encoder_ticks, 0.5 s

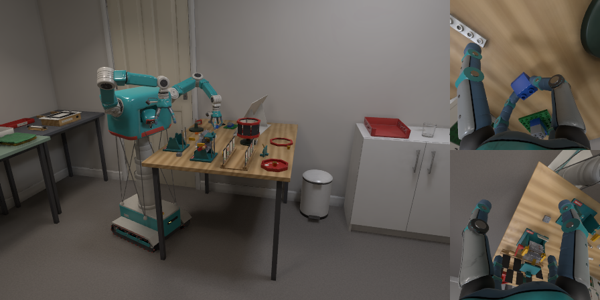R joints 130 64 -108 103 -54 81 144, 436 -210 273, -1 0 -100, 0 100 0, 126, tips 0 -73 123, 72 0 123, 0 72 123, -72 0 123. L joints 43 108 -59 121 -84 64 -128, 325 489 53, 0 0 -100, -91 -42 0, 25, tips 0 19 122, 85 0 117, 0 -20 122, -85 0 117. Torso joints 344. Base. Camera 1645 -1484 714, -50 80 -34, 85 53 0
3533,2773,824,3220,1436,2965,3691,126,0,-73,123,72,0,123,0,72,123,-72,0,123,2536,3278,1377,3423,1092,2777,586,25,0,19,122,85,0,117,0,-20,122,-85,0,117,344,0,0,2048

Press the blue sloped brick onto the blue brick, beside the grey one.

3533,2773,824,3220,1436,2965,3691,126,0,-73,123,72,0,123,0,72,123,-72,0,123,2528,3329,1392,3306,1190,2802,951,10,0,-4,108,76,0,122,0,12,101,-85,0,117,344,0,0,2048
